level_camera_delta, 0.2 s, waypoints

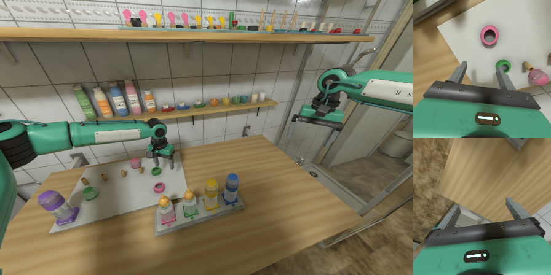R 377 291 426, 0 100 0, -87 0 49, 110. L -207 489 490, 0 100 -1, -97 0 26, 71. Base. Camera 1459, 0 55 83, 100 0 0

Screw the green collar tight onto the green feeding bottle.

R500500500 L463524524500487500500 B500500500
